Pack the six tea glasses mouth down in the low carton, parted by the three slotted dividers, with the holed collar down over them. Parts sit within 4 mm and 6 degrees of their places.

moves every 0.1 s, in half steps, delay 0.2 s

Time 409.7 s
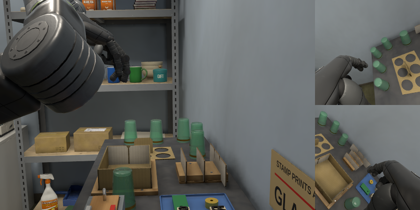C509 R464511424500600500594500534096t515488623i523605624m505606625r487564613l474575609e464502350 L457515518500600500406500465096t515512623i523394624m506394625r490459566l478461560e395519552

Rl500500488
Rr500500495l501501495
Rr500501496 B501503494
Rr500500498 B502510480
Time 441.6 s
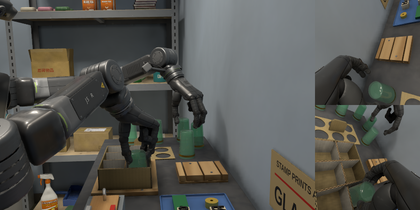C509 R485560437501600501569499572035t515521624i524571625m506570625r490543556l478542551e442532347 L520552492500600500427500569062t515492624i524415625m507415625r490460566l479461560e441528549

R498496500t500499500i500501500m500501500 L498546502498502500500t500495500i500505500m500505500
Rt500498500i500502500m500502500 L498528502t500496500i500505500m500504500
R498494498t500498500i500502500m500502500 L498512500t500496500i500505500m500504500
R498490498t500496500i500505500m500506500r500499501l500499501 L498500498t500496500i500505500m500504500
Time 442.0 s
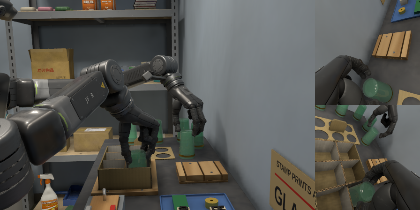C509 R485560437501600501569499572038t515519624i524572626m506572626r490543556l478542551e442532347 L520560492500600500428500569051t515486624i523420626m507421625r490460566l479461560e441532550

R498470498t500498500m500505500r500499502 Lt500496500i500505500m500504500
R496446498r500498506l500499504 Lt500496500i500505500m500504500
R491426484500502500500r500499504l501498505 Lt500496500i500505500m500504500
R484420465498504500500r500499507l501499506 Lt500501500i500506500m500504500
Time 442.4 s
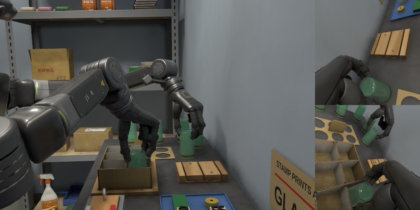C509 R485558436501600501569499572046t515516624i524577626m506577626r490542557l478541551e442531347 L520561492500600499428500569041t515482624i523426626m507426625r490460566l479461560e440533550

R474430437498508500500r500499505l501500503 Lt500497500i500502500m500501500
R465444418500508500500r500499503l500500503e453474443 Lt501490498i500504499m499503499r500500498l500500498
R461456406500510502500r500500502 Lt502482496i499506498m499505498r500500497
R458462402500510502500r500500501 L498494498t502482496i499507498m499506498l501500497
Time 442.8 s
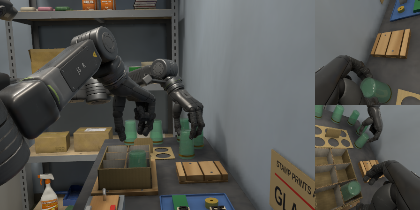C509 R482543430501600500571499570047t515516624i524578626m506578626r490541564l478539558e440524344 L520561492500600499428500569038t515482624i524430626m507429625r490460566l479461560e440533550

R458466402500510502500l501500501 L496478496t501482497i499510498m500508498r500500497
R461470404500510500500 L492456492t501483497r500500497l501499497
R461472404498510500500 L474438473r500500497
R459478406498508500500 L455432452r500500497l500500498
